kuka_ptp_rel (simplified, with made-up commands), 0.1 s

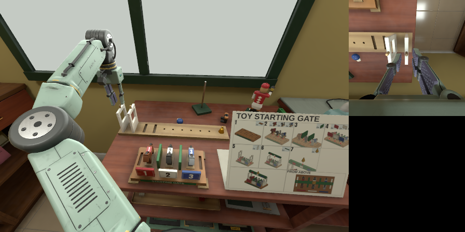R joints -60 106 79 58 -98 -108 -2, 771 307 184, 0 0 -100, -1 100 0, 27. Torso joints 608. Base. Camera 242 7 529, 78 6 -62, 8 -100 0

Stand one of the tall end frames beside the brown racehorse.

PTP_REL {A1 -0.54, A2 -0.78, A3 0.01, A4 1.18, A5 0.34, A6 0.54, A7 -0.47}
